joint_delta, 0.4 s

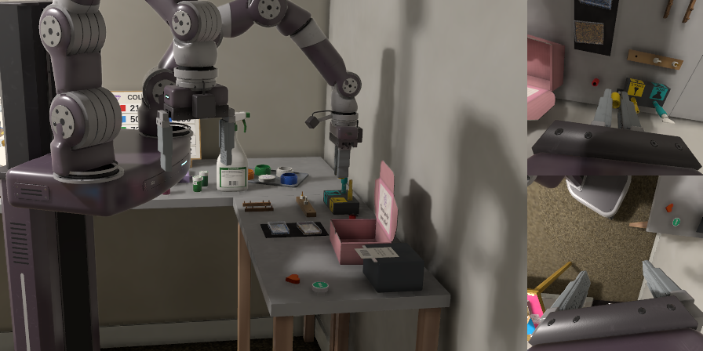R joints 19 -8 12 122 0 55 31, 309 -275 1007, -1 0 -100, 77 64 0, 94. L joints 24 33 23 83 1 41 -2, 462 367 832, 0 -1 -100, -39 92 -1, 16. Torso joints 624. Base. Camera 692 -1314 1288, -24 93 -27, 97 25 1

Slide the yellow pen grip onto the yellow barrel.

R500500500500499500501500 L558573450398493576447484 B500500500
